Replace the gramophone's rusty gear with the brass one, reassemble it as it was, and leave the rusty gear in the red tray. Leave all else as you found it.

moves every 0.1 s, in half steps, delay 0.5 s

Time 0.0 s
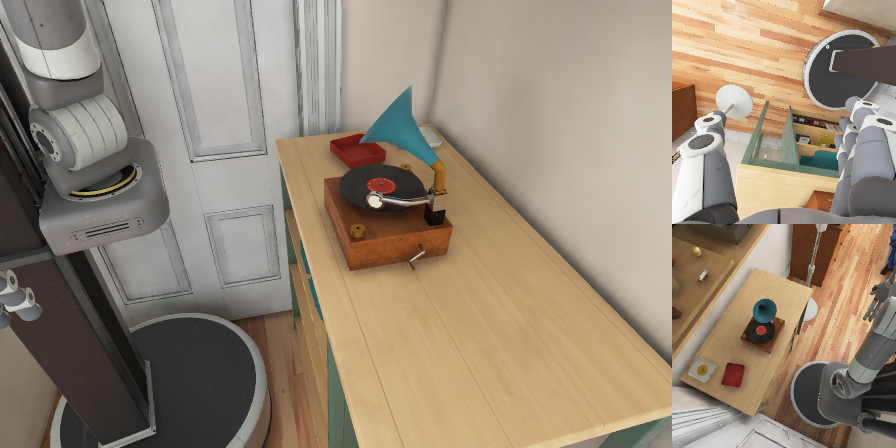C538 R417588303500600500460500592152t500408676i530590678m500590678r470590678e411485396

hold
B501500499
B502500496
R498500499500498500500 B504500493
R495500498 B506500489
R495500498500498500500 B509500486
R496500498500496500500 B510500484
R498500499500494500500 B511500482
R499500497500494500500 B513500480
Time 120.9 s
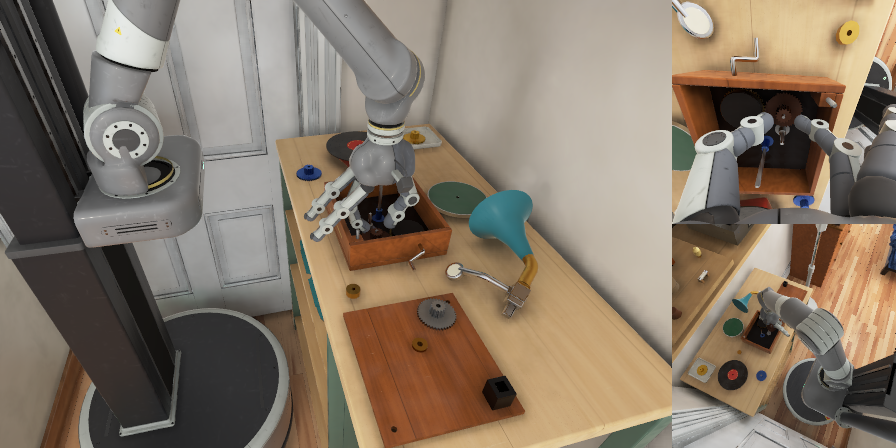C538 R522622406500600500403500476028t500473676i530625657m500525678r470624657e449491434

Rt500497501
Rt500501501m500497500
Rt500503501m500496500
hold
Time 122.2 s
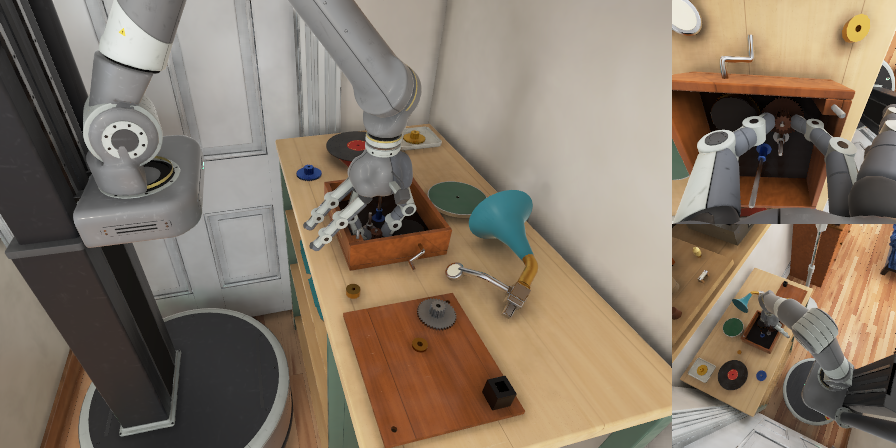C538 R522625406500600500403500476018t500477675i530624657m500518678r470625657e451492434

R497426507i500492505r500492505
R494426528i500492505r500492505
R491432549i500492505r500492505
R485448572i500492505r500492505
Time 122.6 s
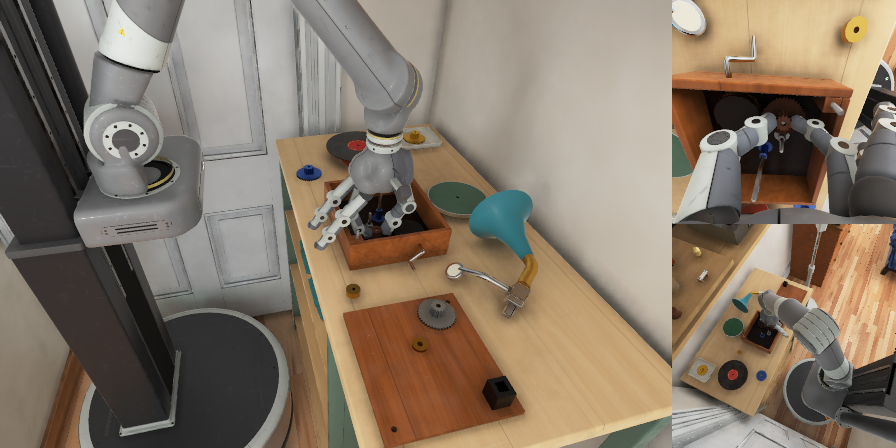C538 R522618406500600500403500476016t500479675i530614666m500518677r470614665e448491434

R482464588r500492505
R480486598
R479506600
R480522598502500501500
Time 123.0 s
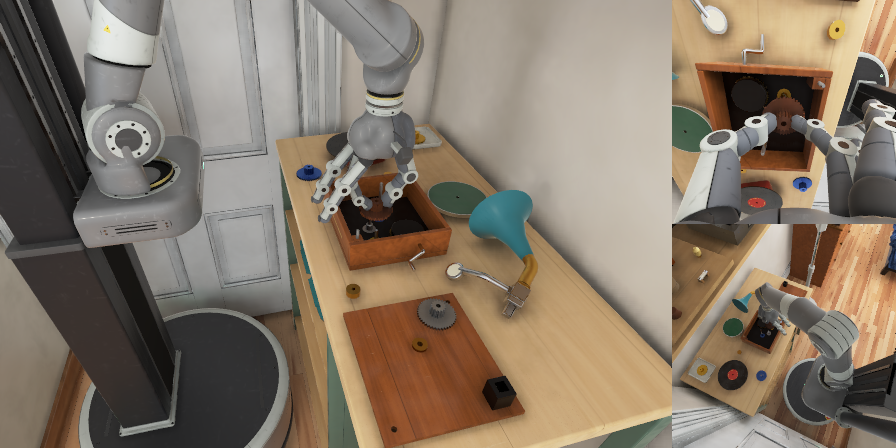C538 R520603414501600500403501476016t500479675i530605672m500518677r470605671e437486431

R481532597
R482540595
R482546590
R484560576
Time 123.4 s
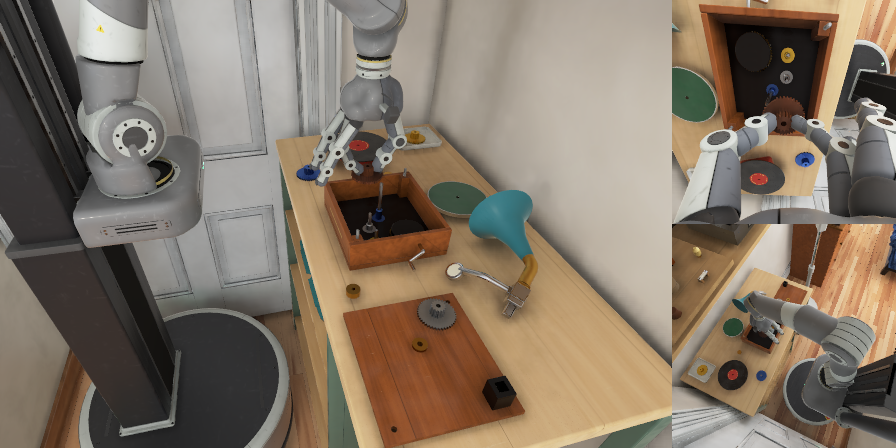C538 R516601436500600500403500476016t500479675i530600675m500518677r470598675e430484432

R488572560
R494570539
R495560520
R498542505
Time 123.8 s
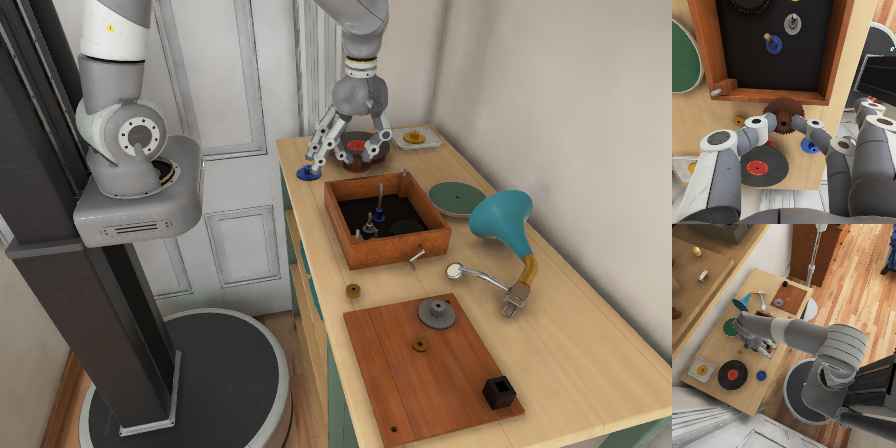C538 R512610454500600500403500476016t500479675i530600675m500518677r470598676e432486439

R500526500
R501512498
hold
hold
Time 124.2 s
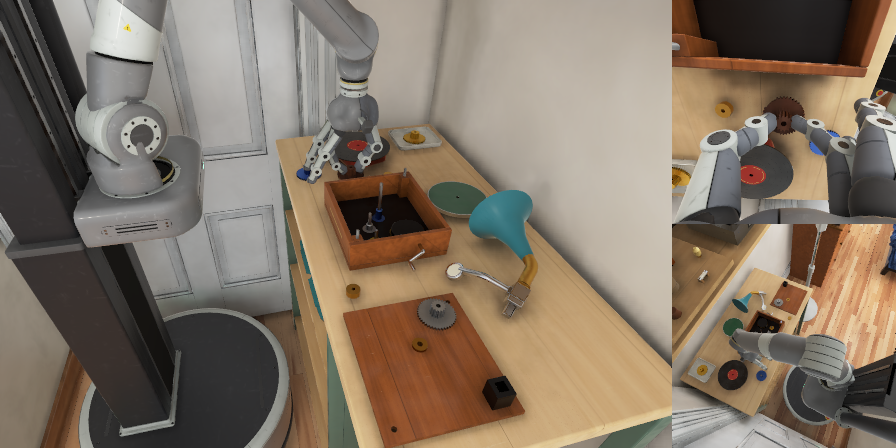C538 R510626464500600500403500476016t500479675i530600675m500518677r470598676e438490449

hold
Rt500504499m500493498
Rt500501500m500499500
Rt500498500m500501500
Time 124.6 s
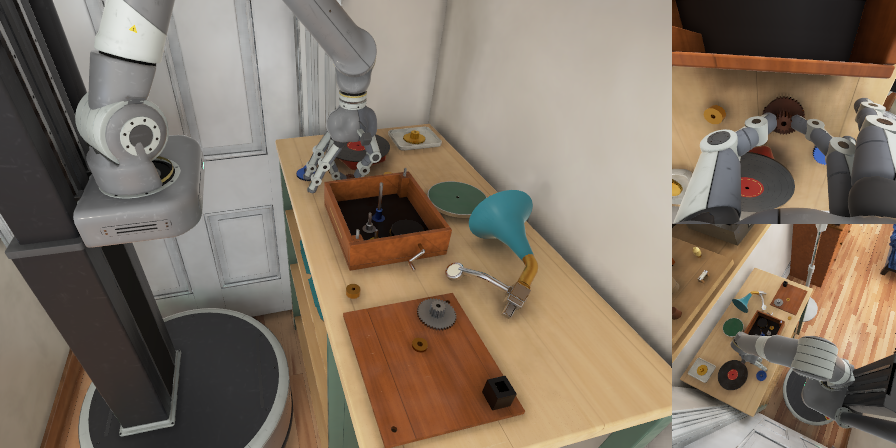C538 R511628464500600500403500476016t500479675i530600675m500518677r470598676e440491450

Rt500497500m500503500
Rt500496499m500504499
hold
Rt500497500i500508495m500503500r500509495
Ri500514491r500515491
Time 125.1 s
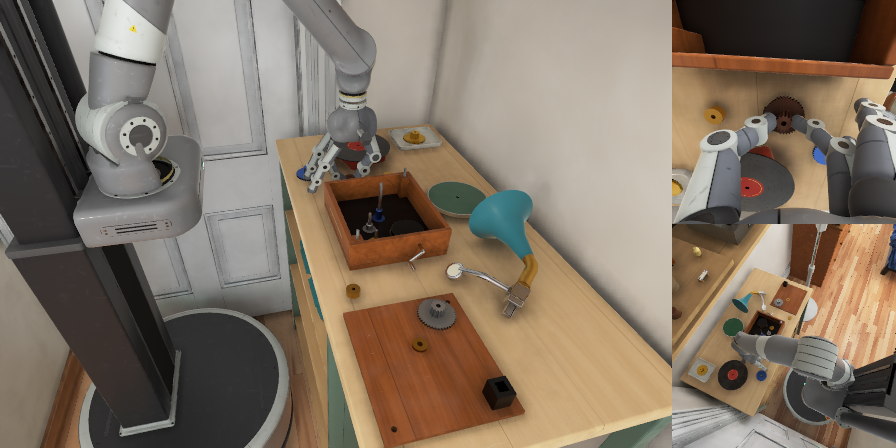C538 R511628463500600500403500476020t500477676i530600675m500520678r470598676e440491450

R500486500i500518487m500502501r500519487
R500462500i500515490r500517487
R504450506500498500500t500499500i500512491r500512490
R511458514500492500500i500508494r500508493
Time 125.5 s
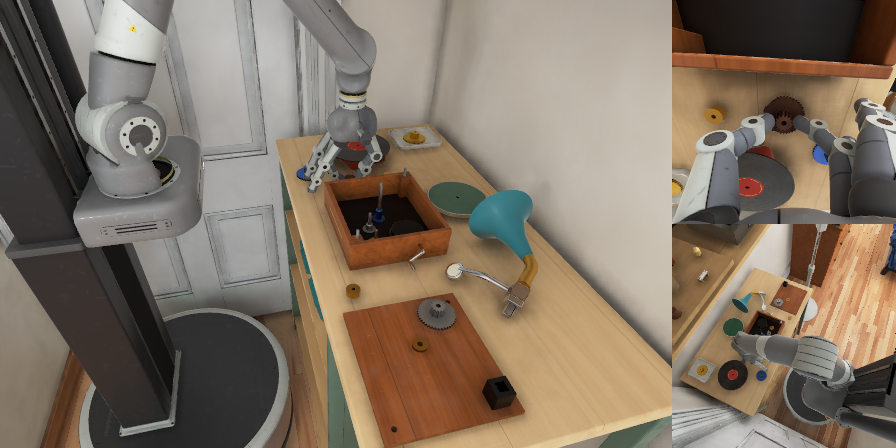C538 R511628463500600500403500476026t500474675i530603673m500524677r470602674e440491450

R527476532500482500500i500504496r500505496
R544492555500472500500i500502498
R558500572500464500500
R563502581500458500500
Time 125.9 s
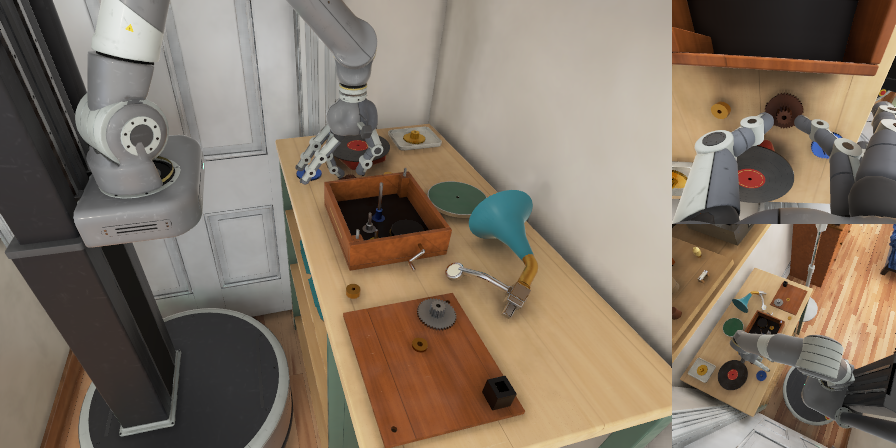C538 R511621464500600501403500475028t500473676i530620661m500525678r470619661e437489447

R564502581500458500500i500505496
R564500581501458498500
R564500581501458498500i500503497
R565500580501458498500
